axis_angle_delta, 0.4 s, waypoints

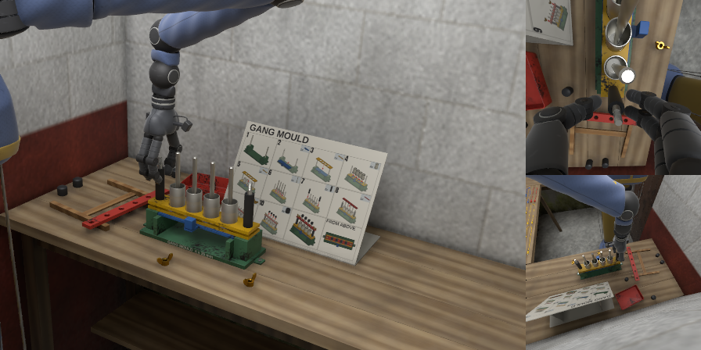R 623 -103 170, -5 0 -100, -99 -11 5, 39, tips 0 -31 176, 15 30 178, -15 30 177. Base. Camera -565 -1238 860, 76 52 -39, 58 -81 6

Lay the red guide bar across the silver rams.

position: -0.2 1.5 6.6; rotation: 0.08 -0.02 1.00 9.1; gripper: 4.0; thumb: 0.0 0.0 0.0; index: 0.0 0.0 0.0; middle: 0.0 0.0 0.0
base: 0.0 0.0 0.0
